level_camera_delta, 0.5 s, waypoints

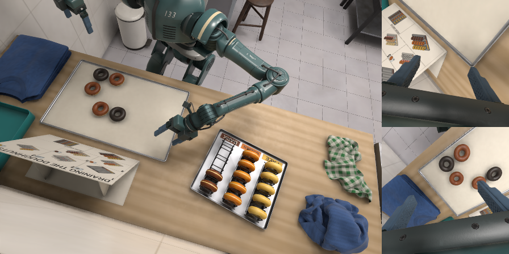R -370 631 708, 0 100 0, 78 0 -62, 110. L -23 822 321, -68 71 -17, 73 67 -13, 86. Base. Camera 1738, 8 91 41, 100 -9 0

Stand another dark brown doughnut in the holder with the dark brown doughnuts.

R500500500500500500500 L370510570562496501500 B500500500
